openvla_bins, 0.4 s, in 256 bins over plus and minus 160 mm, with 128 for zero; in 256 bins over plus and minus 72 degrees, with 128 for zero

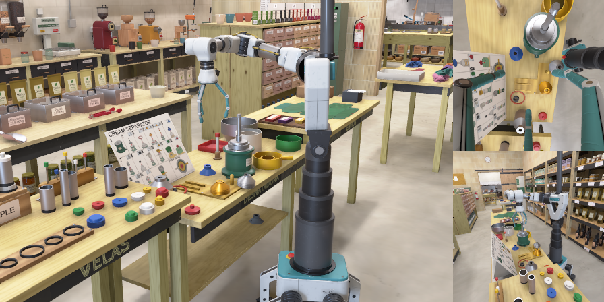R -72 -149 2118, 4 94 33, 54 26 -80, 120, tips 0 -66 199, 57 33 200, -58 33 199. Base. Camera 773, 0 -96 -29

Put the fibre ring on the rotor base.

91 190 110 130 147 134 175 128 128 128 128 128 128 128 128 128 128 128 128
